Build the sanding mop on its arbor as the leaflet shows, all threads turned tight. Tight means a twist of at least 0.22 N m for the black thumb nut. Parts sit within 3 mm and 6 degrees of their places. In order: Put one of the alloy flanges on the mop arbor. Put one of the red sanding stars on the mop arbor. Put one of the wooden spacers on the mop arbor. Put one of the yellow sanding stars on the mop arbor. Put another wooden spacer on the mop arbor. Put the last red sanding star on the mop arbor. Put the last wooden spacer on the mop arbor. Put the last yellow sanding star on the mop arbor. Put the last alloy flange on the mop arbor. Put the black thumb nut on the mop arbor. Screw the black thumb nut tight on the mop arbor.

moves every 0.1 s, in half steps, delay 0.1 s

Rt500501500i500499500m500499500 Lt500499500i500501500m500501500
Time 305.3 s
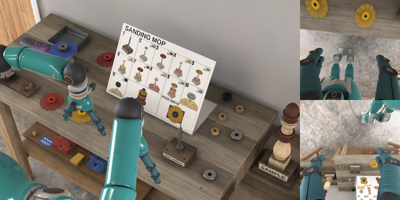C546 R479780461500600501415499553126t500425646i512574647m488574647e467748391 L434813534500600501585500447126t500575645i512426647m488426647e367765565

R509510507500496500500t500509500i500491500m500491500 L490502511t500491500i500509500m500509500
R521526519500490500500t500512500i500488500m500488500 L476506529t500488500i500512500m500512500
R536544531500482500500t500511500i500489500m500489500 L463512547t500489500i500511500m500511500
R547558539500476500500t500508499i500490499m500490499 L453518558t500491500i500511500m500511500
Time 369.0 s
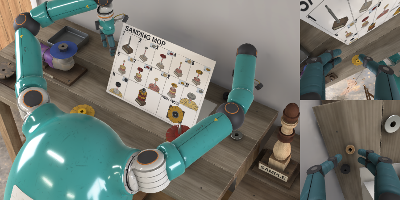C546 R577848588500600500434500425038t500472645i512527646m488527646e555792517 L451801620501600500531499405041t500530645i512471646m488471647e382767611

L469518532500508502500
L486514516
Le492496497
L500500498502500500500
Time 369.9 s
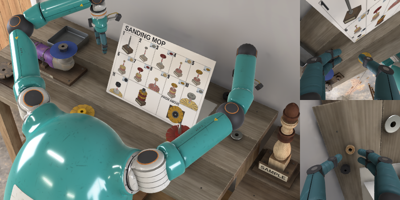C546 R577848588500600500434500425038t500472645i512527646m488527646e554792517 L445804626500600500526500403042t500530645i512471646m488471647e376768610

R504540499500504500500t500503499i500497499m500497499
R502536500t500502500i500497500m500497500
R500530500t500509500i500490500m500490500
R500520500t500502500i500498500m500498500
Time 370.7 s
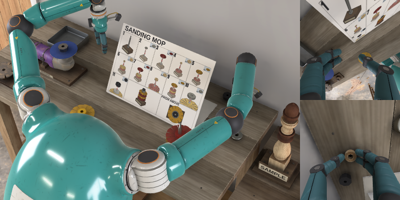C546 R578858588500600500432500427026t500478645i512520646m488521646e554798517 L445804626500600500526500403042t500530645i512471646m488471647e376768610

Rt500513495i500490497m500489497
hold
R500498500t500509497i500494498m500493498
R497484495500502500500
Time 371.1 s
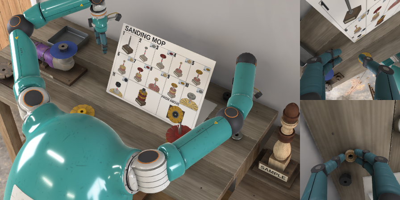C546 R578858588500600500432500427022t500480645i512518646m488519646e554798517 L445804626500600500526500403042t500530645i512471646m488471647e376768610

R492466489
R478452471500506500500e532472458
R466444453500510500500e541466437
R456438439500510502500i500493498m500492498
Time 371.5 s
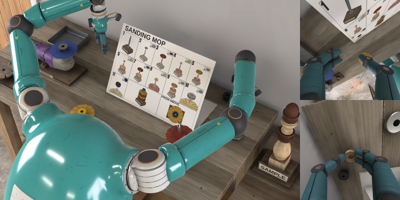C546 R576852585500600500430500428022t500480645i512518646m488519646e558794512 L445804626500600500526500403042t500530645i512471646m488471647e376768610

R447434432500512502500t500511496m500491497
R441436431500512500500t500512496i500491497m500490497
R439436431500512500500
R437438430498514502500
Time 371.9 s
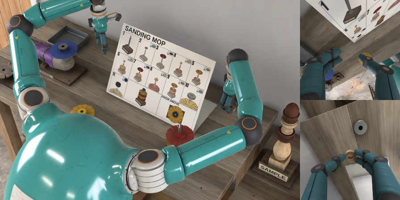C546 R565838571500600501424501434022t500480645i512518646m488519646e566788497 L445804626500600500526500403042t500530645i512471646m488471647e376768610

R435440432498514502500e511466449
R432440436500512502500e508462455
R428442435500512502500
R424446437498512502500
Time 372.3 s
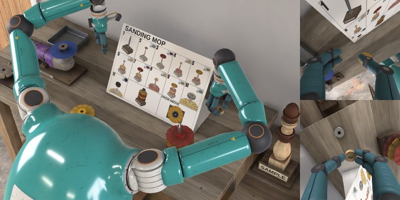C546 R551825557500600501418501442021t500480645i512518646m488519646e569781485 L445804626500600500526500403042t500530645i512471646m488471647e376768610

R424448439498512502500
R419452442500514502500
R415458443500514500500
R416468452500512500500e492468503
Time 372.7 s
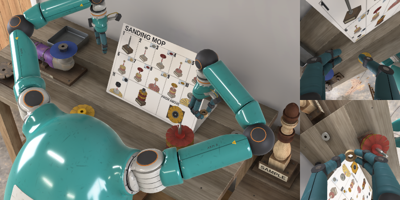C546 R534814543500600501413500450021t500480645i512518646m488519646e569775479 L445804626500600500526500403042t500530645i512471646m488471647e376768610

R423480463500510502500
R439496477500508502500
R459510488
R479510495498502502500
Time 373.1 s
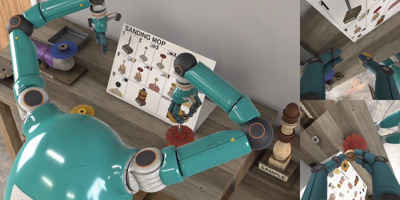C546 R518809534501600501410501457021t500480645i512518646m488519646e567770481 L445804626500600500526500403042t500530645i512471646m488471647e376768610

hold
R500500500500500502500
hold
R500502500
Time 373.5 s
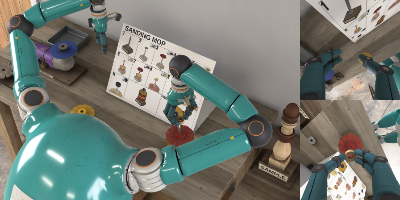C546 R515811534500600500409500458021t500480645i512518646m488519646e567770482 L445804626500600500526500403042t500530645i512471646m488471647e376768610

R500512500
R500524500500498500500
R500530500
R500532502
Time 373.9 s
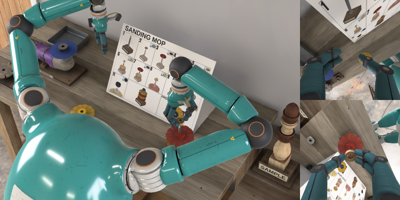C546 R515813534499600500410499457021t500480645i512518646m488519646e567771482 L445804626500600500526500403042t500530645i512471646m488471647e376768610

R500532502
R500532500
R500530500
R500532500
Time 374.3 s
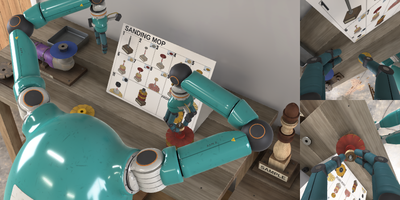C546 R515820534499600500410499457021t500480645i512518646m488519646e568775482 L445804626500600500526500403042t500530645i512471646m488471647e376768610

R500528500500500498500
R500522500
hold
hold
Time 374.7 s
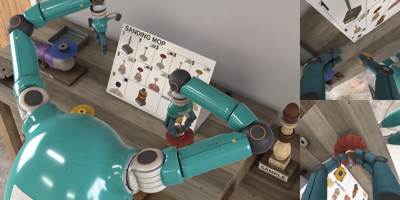C546 R515826534500600500410500457021t500480645i512518646m488519646e569778482 L445804626500600500526500403042t500530645i512471646m488471647e376768610

hold
Rt500509497i500493498m500492498
Rt500503499i500498499m500497499
R500498500t500499500i500501500m500501500
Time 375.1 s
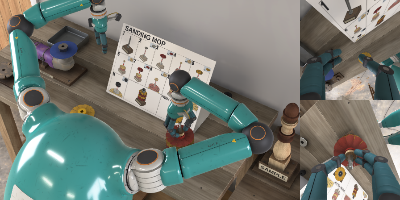C546 R515826534500600500410500457022t500480645i512518646m488519646e569778482 L445804626500600500526500403042t500530645i512471646m488471647e376768610

R500496500t500498500i500502500m500502500
R500494500t500497500i500503500m500503500e501490494
R500492502t500496500i500504500m500504500
R493482509t500492500i500508500m500508500
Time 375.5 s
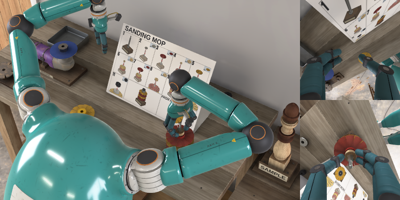C546 R515825534500600500410500457027t500477645i512521646m488522647e569777482 L445804626500600500526500403042t500530645i512471646m488471647e376768610

R481474521500498500500
R458482542500494500500
R433500559500492500500i500503500m500502500
R418512565500492500500
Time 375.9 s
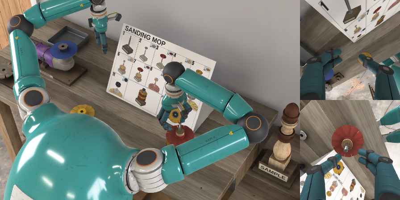C546 R509822540500600500411500455041t500470645i512528646m488529647e566775490 L445804626500600500526500403042t500530645i512471646m488471647e376768610

R412516562500492500500e446498607
R411518560500492500500
R409520560502492500500
R407522557502492502500
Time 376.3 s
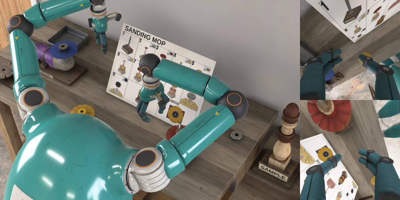C546 R489825554500600499414500449042t500470645i512529646m488529647e555776514 L445804626500600500526500403042t500530645i512471646m488471647e376768610

R407522555502492500500
R407524553502492500500
R406524551500490500500e416506563
R406524549500490502500e411502556
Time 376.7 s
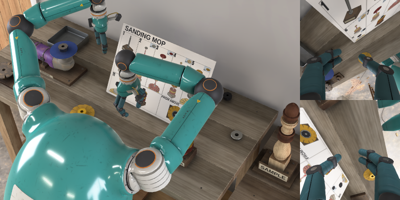C546 R469831566500600500417500444042t500470645i512529646m488529647e538778531 L445804626500600500526500403042t500530645i512471646m488471647e376768610

R406526549502492502500
R406528549502492500500
R404528547502492500500
R405530545502492500500
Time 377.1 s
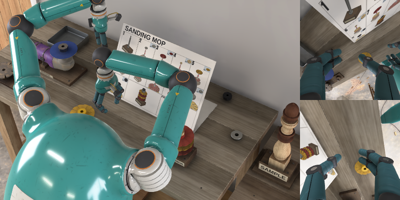C546 R448836576500600499421500439042t500470645i512529646m488529647e518780543 L445804626500600500526500403042t500530645i512471646m488471647e376768610

R407530545502492500500
R411530542502492502500
R420530537500492502500e406514507
R439528528500494500500e423510501
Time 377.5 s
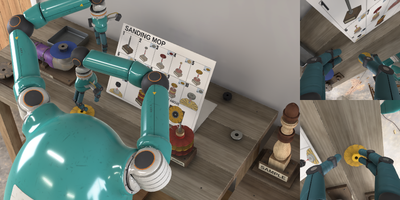C546 R428843585500600499425499434042t500470645i512529646m488529647e496785548 L445804626500600500526500403042t500530645i512471646m488471647e376768610

R459524518502496500500
R480516509
hold
hold
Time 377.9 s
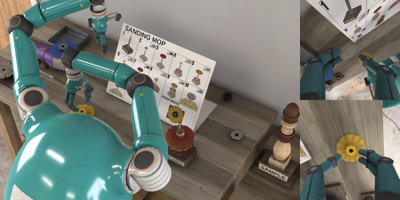C546 R421847589500600500427500432042t500470645i512529646m488529647e483787548 L445804626500600500526500403042t500530645i512471646m488471647e376768610

hold
R500500500
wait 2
R498516500500498500500t500502500i500499500m500498500
R498532498t500506499i500496499m500495499
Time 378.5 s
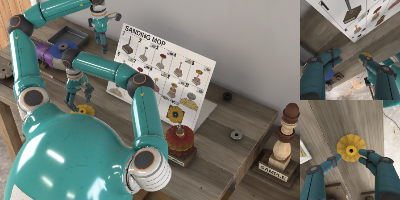C546 R421847589500600500426500432042t500470645i512529646m488529647e484787548 L445804626500600500526500403042t500530645i512471646m488471647e376768610

R498536498t500502500i500499500m500498500
R498534500500498500500t500506499i500495499m500495499
R500528500t500504501i500494501m500496501
R500520500i500490500m500496500
